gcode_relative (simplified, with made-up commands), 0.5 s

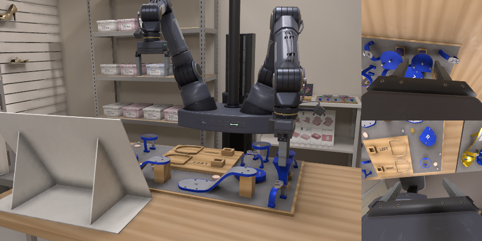R 393 -211 1108, 0 0 -100, 0 -100 0, 110. L 579 313 884, 0 0 -100, 100 0 0, 68. Base. Camera 1524 409 1199, -89 -40 -22, -40 91 -2

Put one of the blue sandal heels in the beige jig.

T2 G91 G1 X-0.1 Y-0.8 Z-10.7 A0.0 B0.0 C0.0 S39.1
